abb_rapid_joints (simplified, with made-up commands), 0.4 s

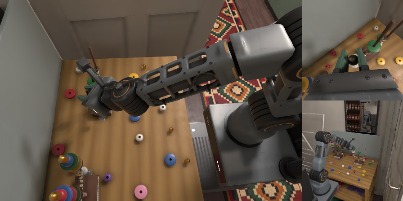R joints 2 18 108 -77 23 -86, 611 -85 213, 69 -39 -61, -50 -87 -1, 25. Torso joints 429. Base. Camera 478 187 716, -9 -43 -90, -99 9 6
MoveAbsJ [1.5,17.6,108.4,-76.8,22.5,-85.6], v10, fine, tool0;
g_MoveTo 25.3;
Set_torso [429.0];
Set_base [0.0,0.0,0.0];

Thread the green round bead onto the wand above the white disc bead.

MoveAbsJ [1.5,19.3,109.5,-83.5,22.1,-78.3], v80, fine, tool0;
g_MoveTo 36.3;
